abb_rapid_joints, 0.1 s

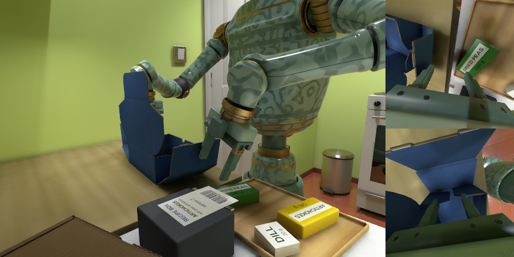R joints 47 15 -45 87 89 -135 -2, 491 -123 90, 1 -1 -100, -99 -10 0, 53. L joints 57 60 -75 107 89 -65 69, 454 242 87, 20 -33 -92, -6 94 -35, 72. Torso joints 358. Base. Camera 743 677 279, -47 -86 -20, -88 48 -3
T_ROB_R: MoveAbsJ [46.8,15.3,-44.9,86.7,88.8,-135.3,-1.6], vmax, fine, tool0;
T_ROB_R: g_MoveTo 53.4;
T_ROB_L: MoveAbsJ [57.4,60.0,-75.0,107.4,89.0,-65.0,68.6], vmax, fine, tool0;
T_ROB_L: g_MoveTo 71.9;
Set_torso [357.9];
Set_base [0.0,0.0,0.0];

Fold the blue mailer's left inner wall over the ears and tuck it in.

T_ROB_R: MoveAbsJ [45.9,15.3,-44.9,86.7,87.6,-134.1,-2.6], vmax, fine, tool0;
T_ROB_R: g_MoveTo 53.9;
T_ROB_L: MoveAbsJ [54.2,59.0,-72.4,106.3,93.2,-56.1,60.5], vmax, fine, tool0;
